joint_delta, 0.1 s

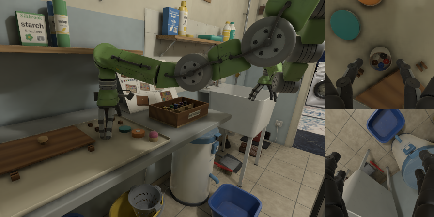R joints 62 21 -2 97 111 158 3, 292 -584 62, 0 0 -100, 68 73 0, 126, tips 18 -74 147, 18 74 147, -18 74 147, -18 -74 147. L joints 18 18 33 49 137 125 74, 571 352 44, 0 -1 -100, -71 71 0, 126, tips 18 102 129, 18 -103 128, -18 -40 154, -18 41 156. Torso joints 808. Base. Camera 7 698 331, 63 -71 -31, -74 -67 5

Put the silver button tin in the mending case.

L500501490502510484510500t500499501m500497500r500503500 B500500500
